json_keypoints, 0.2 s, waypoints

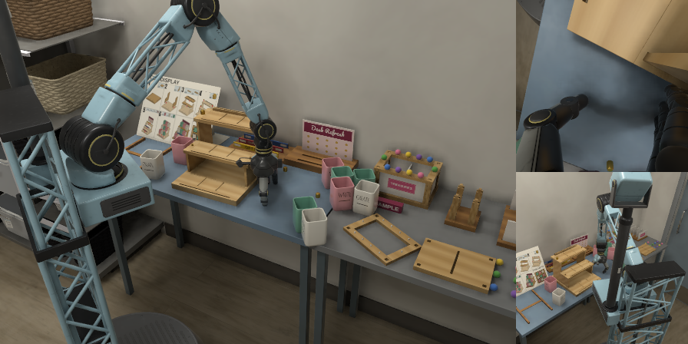R 625 -1 22, -3 -6 -100, 60 80 -7, 122, tips 0 -36 175, 30 110 168, 0 109 169, -30 109 168. Base. Camera -137 -1249 1020, 43 74 -52, 85 -52 -3
{"arm": {"points": [628.7, 6.7, 141.2, 582.2, -57.6, 26.6, 667.2, 55.7, 16.5], "thumb": [0.0, -35.8, 174.8], "index": [30.3, 109.6, 168.0], "middle": [0.0, 109.5, 168.8], "ring": [-30.3, 109.3, 168.4]}, "base": [0.0, 0.0, 0.000]}

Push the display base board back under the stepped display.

{"arm": {"points": [616.4, 14.2, 141.1, 572.1, -51.1, 26.3, 651.8, 65.4, 16.4], "thumb": [0.0, -35.7, 174.8], "index": [30.3, 114.5, 165.1], "middle": [0.0, 109.6, 168.1], "ring": [-30.3, 109.8, 168.8]}}
